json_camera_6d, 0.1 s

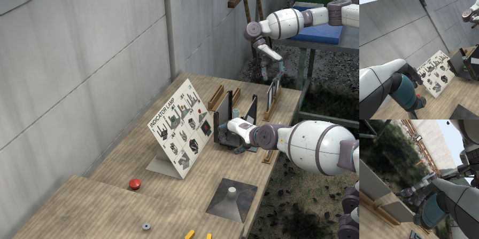R 459 -210 2086, -8 97 21, 90 16 -40, 26, tips 21 35 153, 34 81 155, 9 81 155. L 188 90 1488, -21 57 79, 62 71 -34, 37, tips 22 -29 153, 34 -87 155, 9 -87 155. Base. Camera 2029, -6 -82 -57
{"right": {"position": [0.459, -0.210, 2.086], "rotation": [0.419, -0.160, 0.894, 0.905, 0.156, -0.396], "gripper": 0.026, "thumb": [0.021, 0.035, 0.153], "index": [0.034, 0.081, 0.155], "middle": [0.009, 0.081, 0.155]}, "left": {"position": [0.188, 0.090, 1.488], "rotation": [0.757, -0.415, 0.504, 0.617, 0.708, -0.344], "gripper": 0.037, "thumb": [0.022, -0.029, 0.153], "index": [0.034, -0.087, 0.155], "middle": [0.009, -0.087, 0.155]}, "base": [0.000, 0.000, 0.000]}

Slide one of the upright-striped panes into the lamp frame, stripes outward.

{"right": {"position": [0.461, -0.202, 2.092], "rotation": [0.419, -0.158, 0.894, 0.905, 0.156, -0.397], "gripper": 0.024, "thumb": [0.021, 0.035, 0.153], "index": [0.034, 0.080, 0.155], "middle": [0.009, 0.079, 0.155]}, "left": {"position": [0.189, 0.090, 1.488], "rotation": [0.757, -0.415, 0.504, 0.617, 0.708, -0.344], "gripper": 0.037, "thumb": [0.021, -0.029, 0.154], "index": [0.034, -0.087, 0.155], "middle": [0.009, -0.087, 0.155]}, "base": [0.000, 0.000, 0.000]}
